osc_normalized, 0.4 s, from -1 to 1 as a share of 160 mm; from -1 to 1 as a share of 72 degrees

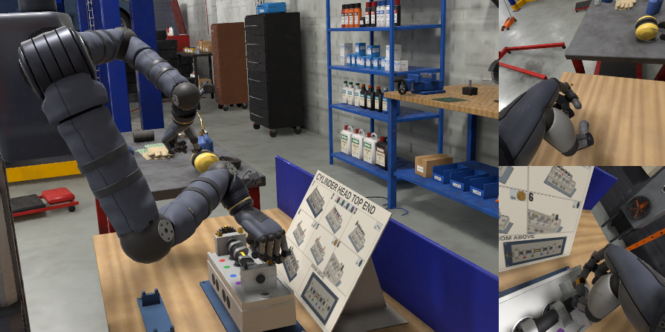R 465 -117 928, 0 0 -100, 60 -80 0, 3, tips 18 33 107, 19 57 108, 6 45 63, -10 43 56, -22 42 51. L 412 366 1093, 36 14 -92, 54 -84 9, 12, tips 17 -28 106, 17 -66 108, 6 -44 74, -10 -40 66, -21 -39 59. Base. Camera 54 -1274 1452, 30 92 -23, 95 -32 -5

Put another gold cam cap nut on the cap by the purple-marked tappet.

[0.000, 0.000, 0.000, -0.002, 0.000, -0.006, 0.80, 0.002, -0.034, 0.008, -0.001, 0.024, 0.001, 0.000, 0.000, 0.000, 0.000, 0.000, 0.000, 0.000, 0.000, 0.000, 0.000, 0.000, 0.000, 0.000, 0.000, 0.000, 0.76, 0.000, 0.000, 0.000, 0.000, 0.000, 0.000, 0.000, 0.000, 0.000, 0.000, 0.000, 0.000, 0.000, 0.000, 0.000, 0.000, 0.000, 0.000]
